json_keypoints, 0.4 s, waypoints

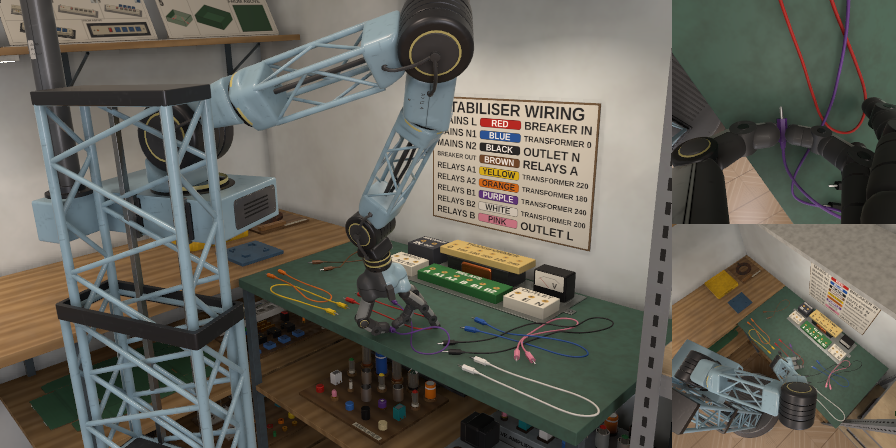R 353 -288 853, 25 -5 -97, 63 -75 20, 5, tips 0 -17 158, 30 95 175, 0 11 161, -30 95 176. Camera -857 -792 1505, 85 45 -29, 45 -89 -5
{"arm": {"points": [323.2, -282.1, 969.0, 345.1, -278.9, 850.4, 360.7, -297.4, 855.4], "thumb": [0.0, -16.6, 158.3], "index": [30.3, 94.7, 175.4], "middle": [0.0, 11.4, 160.7], "ring": [-30.3, 95.1, 176.3]}}

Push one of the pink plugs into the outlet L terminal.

{"arm": {"points": [323.4, -282.0, 969.0, 340.1, -272.8, 848.8, 366.1, -303.4, 857.0], "thumb": [0.0, -25.7, 158.4], "index": [30.3, 109.6, 168.4], "middle": [0.0, 21.5, 160.8], "ring": [-30.3, 111.1, 167.3]}}
